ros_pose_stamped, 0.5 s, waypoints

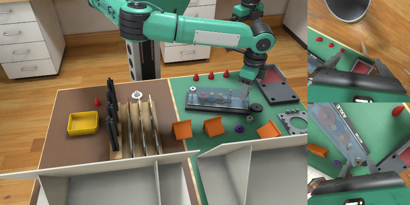R 672 66 76, 0 0 -100, -51 86 0, 48. L 451 218 153, 0 0 -100, 0 100 0, 110. Camera 1158 -494 673, -67 29 -68, 43 90 -5
right_pose: {position: {x: 0.6718, y: 0.0662, z: 0.0759}, orientation: {x: -0.265, y: 0.964, z: 0.000, w: 0.001}}
right_gripper: {position: 0.0482}
left_pose: {position: {x: 0.4509, y: 0.2184, z: 0.1529}, orientation: {x: 0.000, y: -1.000, z: 0.001, w: 0.002}}
left_gripper: {position: 0.1100}

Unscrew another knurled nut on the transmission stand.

right_pose: {position: {x: 0.6718, y: 0.0659, z: 0.0763}, orientation: {x: 0.244, y: 0.970, z: -0.002, w: 0.000}}
left_pose: {position: {x: 0.4511, y: 0.2182, z: 0.1529}, orientation: {x: 0.000, y: -1.000, z: 0.000, w: 0.001}}
